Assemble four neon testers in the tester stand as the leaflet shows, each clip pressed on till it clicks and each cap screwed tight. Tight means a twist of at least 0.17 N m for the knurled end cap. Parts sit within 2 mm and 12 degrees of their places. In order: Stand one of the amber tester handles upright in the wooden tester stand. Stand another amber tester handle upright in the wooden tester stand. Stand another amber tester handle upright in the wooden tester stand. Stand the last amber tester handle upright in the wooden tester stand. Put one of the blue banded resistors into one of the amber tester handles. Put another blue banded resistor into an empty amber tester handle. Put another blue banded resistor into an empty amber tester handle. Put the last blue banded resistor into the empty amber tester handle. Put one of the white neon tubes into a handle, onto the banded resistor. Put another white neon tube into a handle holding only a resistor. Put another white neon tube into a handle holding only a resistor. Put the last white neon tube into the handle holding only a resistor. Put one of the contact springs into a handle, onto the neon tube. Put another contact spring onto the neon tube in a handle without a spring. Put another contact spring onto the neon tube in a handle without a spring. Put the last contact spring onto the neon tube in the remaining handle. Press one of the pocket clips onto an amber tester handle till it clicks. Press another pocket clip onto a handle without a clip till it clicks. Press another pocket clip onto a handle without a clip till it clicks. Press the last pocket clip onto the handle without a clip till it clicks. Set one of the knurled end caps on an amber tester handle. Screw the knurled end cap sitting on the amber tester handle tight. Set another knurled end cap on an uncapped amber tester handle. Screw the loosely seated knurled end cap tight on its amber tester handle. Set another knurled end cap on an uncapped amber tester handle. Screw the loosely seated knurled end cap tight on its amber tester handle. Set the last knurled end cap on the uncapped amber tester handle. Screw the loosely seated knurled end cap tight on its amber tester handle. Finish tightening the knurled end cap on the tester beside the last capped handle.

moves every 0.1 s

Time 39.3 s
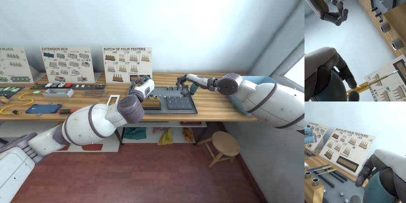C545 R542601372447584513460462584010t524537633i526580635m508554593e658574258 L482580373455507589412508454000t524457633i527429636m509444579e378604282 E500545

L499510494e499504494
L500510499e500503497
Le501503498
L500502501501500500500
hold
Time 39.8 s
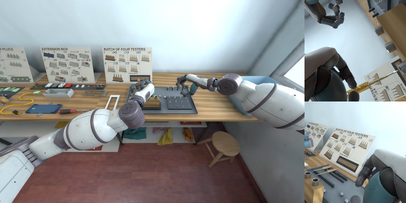C545 R542602372447584513460462584010t524537633i526580635m508554593e658574258 L482584370453503588412508453000t524458633i527429636m509444579e377606280 E500545

L500501500
hold
L500503501502499499500
L500506501505499499500
L500507500
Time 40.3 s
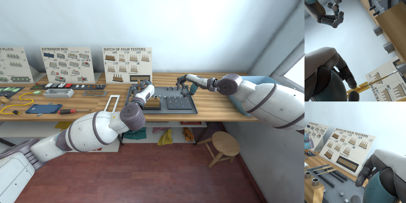C545 R542602372447584513460462584010t524537633i526580635m508554593e658574258 L482585370453501588412511453000t524458633i527429636m509444579e378608278 E500545

L500507500502500500500
L500506500501500500500
L500507500
L500506500501500500500
L500506500
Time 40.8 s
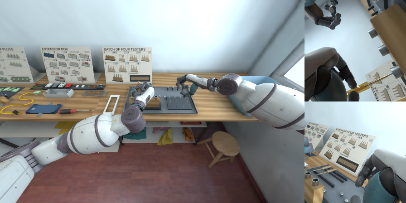C545 R542602372447584513460462584010t524537633i526580635m508554593e658574258 L482589370453498588413512453000t524458633i527429636m509444579e378610276 E500545

L500506500t502493498i502508495
L500507500e498500499
L500507500
L500506500
L500506500
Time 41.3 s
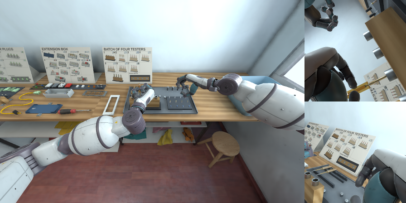C545 R542602372447584513460462584010t524537633i526580635m508554593e658574258 L482591370453498588413512453000t525458633i528430635m509444579e378611275 E500545

L500506500
L500506500
L500506500
L500506500
L500506500
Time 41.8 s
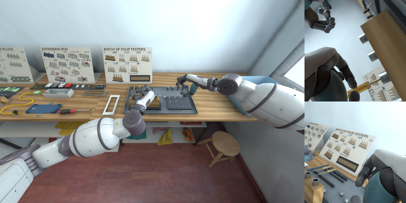C545 R542602372447584513460462584010t524537633i526580635m508554593e658574258 L482595370452498588413512453000t525458633i528430635m509444579e378612274 E500545

L500506500
L500506500
L500506500
L500506500
L500507500
